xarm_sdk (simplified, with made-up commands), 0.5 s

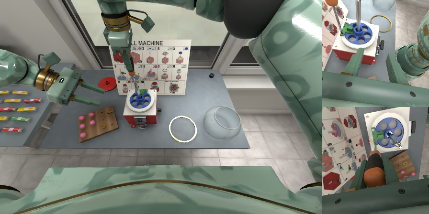R 500 114 294, 1 1 -100, -100 -5 -1, 29. L 389 226 236, -2 -80 -60, -100 2 0, 46. Base. Head 0 60. Camera 157 0 558, 50 0 -86, -1 -100 0
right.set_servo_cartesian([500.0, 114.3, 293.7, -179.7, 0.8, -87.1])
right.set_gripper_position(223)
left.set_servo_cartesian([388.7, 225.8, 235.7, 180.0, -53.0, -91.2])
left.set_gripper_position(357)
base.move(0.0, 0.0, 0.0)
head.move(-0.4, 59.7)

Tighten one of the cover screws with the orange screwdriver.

right.set_servo_cartesian([497.4, 115.0, 291.1, -179.9, 0.2, -151.9])
right.set_gripper_position(147)
left.set_servo_cartesian([389.2, 226.0, 235.5, 179.9, -53.0, -91.2])
base.move(0.2, -0.2, 0.0)
